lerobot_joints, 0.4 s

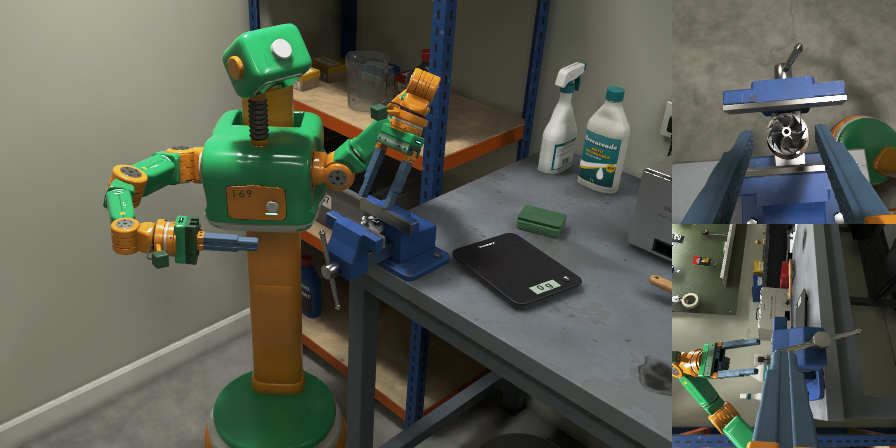R joints 105 20 -113 46 19 72 0, 456 48 1021, -8 99 -7, -1 -7 -100, 0. L joints 1 135 21 69 -28 98 -39, 338 272 1066, 35 -35 -87, -71 -71 0, 56. Torso joints 632. Camera 1660 280 1765, -86 -6 -50, -7 100 1
{"right_j1.pos": 105.4, "right_j2.pos": 20.4, "right_j3.pos": -112.7, "right_j4.pos": 46.4, "right_j5.pos": 18.5, "right_j6.pos": 71.6, "right_j7.pos": -0.2, "right_grip.pos": 0, "left_j1.pos": 0.7, "left_j2.pos": 135.3, "left_j3.pos": 20.9, "left_j4.pos": 68.8, "left_j5.pos": -28.0, "left_j6.pos": 98.0, "left_j7.pos": -39.2, "left_grip.pos": 70, "t1.pos": 632.4}

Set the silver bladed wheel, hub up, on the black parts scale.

{"right_j1.pos": 105.4, "right_j2.pos": 20.4, "right_j3.pos": -112.7, "right_j4.pos": 46.4, "right_j5.pos": 18.5, "right_j6.pos": 71.6, "right_j7.pos": -0.2, "right_grip.pos": 0, "left_j1.pos": 4.8, "left_j2.pos": 130.2, "left_j3.pos": 17.6, "left_j4.pos": 82.3, "left_j5.pos": -31.5, "left_j6.pos": 89.4, "left_j7.pos": -35.8, "left_grip.pos": 70, "t1.pos": 632.4}
